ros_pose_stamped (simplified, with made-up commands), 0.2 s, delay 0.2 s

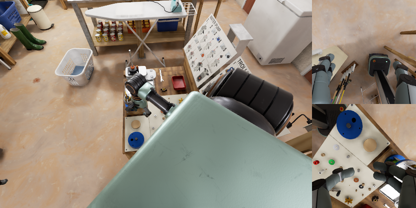R 422 -309 974, 0 0 -100, 100 4 0, 37, tips 0 -28 130, 12 26 131, -12 26 131. L 551 337 1086, 0 0 -100, 0 -100 0, 126, tips 0 75 145, 12 -74 147, -12 -74 147. Base. Head -50 57. Camera 99 -54 1674, 35 -42 -84, -76 -64 0
right_pose: {position: {x: 0.4218, y: -0.3086, z: 0.9741}, orientation: {x: -0.694, y: -0.720, z: -0.001, w: 0.002}}
right_gripper: {position: 0.0365}
right_thumb: {thumb_x: 0.0000, thumb_y: -0.0276, thumb_z: 0.1299}
right_index: {index_x: 0.0115, index_y: 0.0259, index_z: 0.1307}
right_middle: {middle_x: -0.0115, middle_y: 0.0261, middle_z: 0.1307}
left_pose: {position: {x: 0.5511, y: 0.3368, z: 1.0860}, orientation: {x: 1.000, y: 0.001, z: -0.001, w: 0.001}}
left_gripper: {position: 0.1261}
left_thumb: {thumb_x: 0.0000, thumb_y: 0.0751, thumb_z: 0.1454}
left_index: {index_x: 0.0115, index_y: -0.0741, index_z: 0.1465}
left_middle: {middle_x: -0.0115, middle_y: -0.0741, middle_z: 0.1465}
base: {forward: 0.0000, left: 0.0000, turn_left: 0.000}
head: {pan: -0.871, tilt: 0.993}

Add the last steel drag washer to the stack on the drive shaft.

right_pose: {position: {x: 0.3291, y: -0.2887, z: 0.9130}, orientation: {x: -0.694, y: -0.720, z: -0.001, w: 0.002}}
right_gripper: {position: 0.0368}
right_thumb: {thumb_x: 0.0000, thumb_y: -0.0283, thumb_z: 0.1297}
right_index: {index_x: 0.0115, index_y: 0.0260, index_z: 0.1307}
right_middle: {middle_x: -0.0115, middle_y: 0.0262, middle_z: 0.1306}
left_pose: {position: {x: 0.5517, y: 0.3367, z: 1.0858}, orientation: {x: 1.000, y: 0.000, z: -0.001, w: 0.001}}
